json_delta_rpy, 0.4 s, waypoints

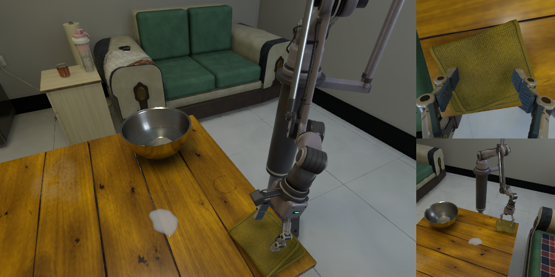R 511 -18 668, 16 -23 -96, -82 -57 0, 80. Camera 888 -43 1227, -76 -27 -60, -33 94 -1

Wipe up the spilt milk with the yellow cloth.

{"arm": {"position": {"x": 0.0, "y": -0.6, "z": -27.6}}}
